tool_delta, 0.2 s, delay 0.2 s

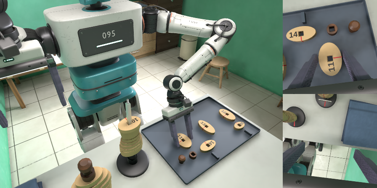R -278 316 356, 0 100 0, -84 0 -54, 128. L 169 651 527, 21 91 -35, -85 0 -52, 65. Base. Camera 672, -1 60 80, 100 2 0

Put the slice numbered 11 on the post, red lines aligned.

R500500500 L500500501500500500460 B500500500
